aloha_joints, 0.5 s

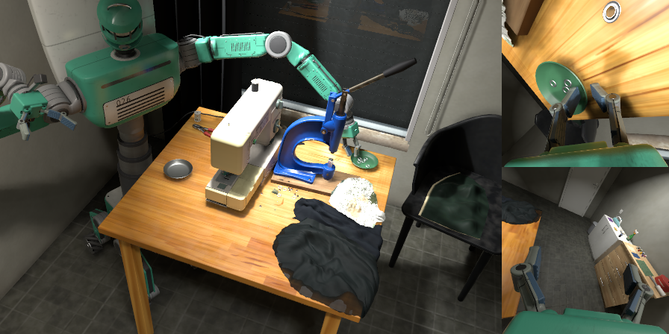R joints 158 92 77 137 80 76 25, 389 -424 474, 95 6 -32, 17 -94 31, 116. L joints 111 41 13 57 -24 -30 75, 662 622 18, 42 4 -91, -90 -10 -42, 20. Torso joints 224. Base. Camera 1421 -746 1232, -53 54 -66, 68 73 5
[1.944, 0.713, 0.218, 1.003, -0.418, -0.526, 1.309, 0.17, 2.765, 1.602, 1.341, 2.388, 1.405, 1.332, 0.439, 1.00, 0.224, 0.000, 0.000, 0.000]

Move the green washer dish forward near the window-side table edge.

[2.042, 0.744, 0.186, 1.081, -0.417, -0.555, 1.319, 0.17, 2.766, 1.603, 1.341, 2.389, 1.405, 1.333, 0.439, 1.00, 0.224, 0.000, 0.000, 0.000]
